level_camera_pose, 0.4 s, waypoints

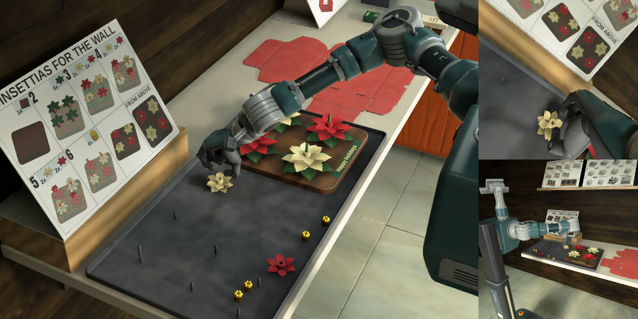R -50 911 1172, 0 100 1, -85 0 52, 15, tips 17 26 106, 17 68 108, 7 43 74, -10 40 66, -21 39 60. Base. Camera 955, 0 60 80, 100 1 0
R488728543500600501415500552015t500500500i500500500m500500500r500500500l500500500 B500500500

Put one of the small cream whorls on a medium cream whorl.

R487734543501600501415500553015m500500499
